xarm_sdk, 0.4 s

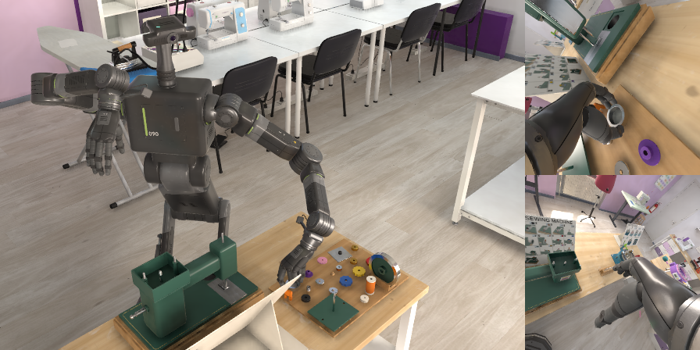R 504 9 535, 0 0 -100, 100 0 0, 96, tips 15 -12 123, 21 106 124, 4 106 125, -13 107 122, -28 104 102. L 367 500 29, 11 8 -99, -59 81 0, 42, tips 15 -18 124, 24 -75 125, 6 -75 125, -10 -40 62, -21 -40 56. Base. Camera 1722 621 1280, -84 -14 -52, -16 99 -1
right.set_servo_cartesian([504.0, 9.3, 534.6, -179.9, -0.1, 90.0])
right.set_gripper_position(850)
right.move_thumb(15.0, -12.1, 123.1)
right.move_index(21.1, 105.6, 124.2)
right.move_middle(4.0, 106.3, 125.3)
right.move_ring(-12.5, 106.7, 121.6)
right.move_little(-28.1, 104.4, 102.2)
left.set_servo_cartesian([367.3, 500.4, 29.2, -179.8, 7.9, -143.6])
left.set_gripper_position(376)
left.move_thumb(15.3, -17.8, 124.2)
left.move_index(23.8, -75.3, 125.3)
left.move_middle(6.1, -75.2, 125.1)
left.move_ring(-9.6, -40.2, 62.1)
left.move_little(-20.9, -39.8, 56.0)
base.move(0.0, 0.0, 0.0)

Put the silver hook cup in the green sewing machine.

right.set_servo_cartesian([504.1, 9.3, 534.5, -179.8, -0.2, 90.0])
right.move_thumb(14.9, -12.0, 123.1)
left.set_servo_cartesian([367.4, 499.8, 32.9, -179.7, 7.8, -143.6])
left.set_gripper_position(246)
left.move_thumb(16.3, -31.6, 122.2)
left.move_index(22.8, -69.0, 124.5)
left.move_middle(6.1, -68.6, 124.0)
left.move_ring(-9.6, -41.1, 57.3)
left.move_little(-21.2, -40.8, 52.6)
base.move(-0.2, 0.0, 0.0)
